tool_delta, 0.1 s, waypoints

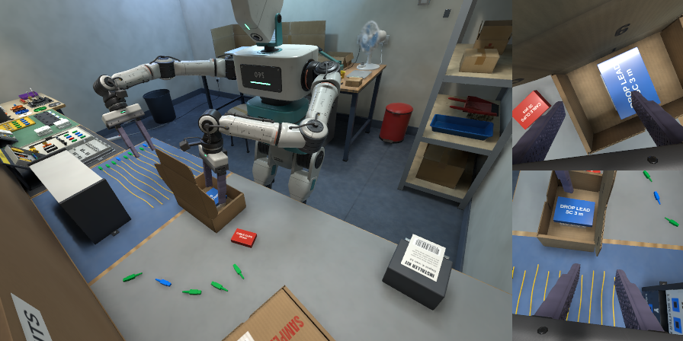R -471 430 747, 35 86 -36, -68 -3 -73, 52. L -204 542 611, -15 98 -9, -55 0 84, 99. Base. Camera 660, -6 60 79, 99 11 0

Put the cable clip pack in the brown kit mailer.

R500500501500499500500 L490379515486500581477 B500500500
